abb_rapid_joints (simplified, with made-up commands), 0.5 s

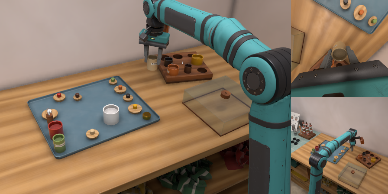R joints -20 12 84 0 83 46, 739 255 127, 0 1 -100, 43 90 1, 42. Base. Camera -353 460 748, 80 -13 -59, -13 -99 4
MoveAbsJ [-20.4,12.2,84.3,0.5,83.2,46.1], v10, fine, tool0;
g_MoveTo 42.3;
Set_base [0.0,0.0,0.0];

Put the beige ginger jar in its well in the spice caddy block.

MoveAbsJ [-9.0,12.0,84.5,0.2,83.1,34.7], v300, fine, tool0;
g_MoveTo 32.3;
Set_base [-0.1,-0.1,0.0];
